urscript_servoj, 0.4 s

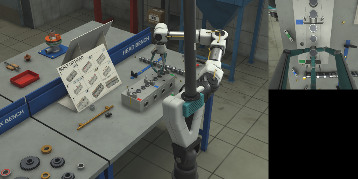R joints 129 67 -121 102 102 -87 56, 562 -447 125, 0 0 -100, 91 -41 0, 26, tips 0 -19 199, 17 10 199, -17 10 199. Torso joints 279. Base. Camera -820 1219 1388, 58 -60 -54, -72 -69 -2
servoj([2.2446, 1.1673, -2.1095, 1.7866, 1.7774, -1.5269, 0.9820])
rq_move(217)
set_thumb([0.000, -0.019, 0.199])
set_index([0.017, 0.010, 0.199])
set_middle([-0.017, 0.010, 0.199])
set_torso([0.279])
set_base([0.000, 0.000, 0.0000])

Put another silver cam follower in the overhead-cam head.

servoj([2.2116, 1.1718, -2.1157, 1.7972, 1.7559, -1.4925, 0.9884])
rq_move(238)
set_thumb([0.000, -0.006, 0.195])
set_index([0.000, 0.000, 0.193])
set_middle([-0.001, 0.000, 0.192])
set_base([0.000, 0.000, 0.0001])
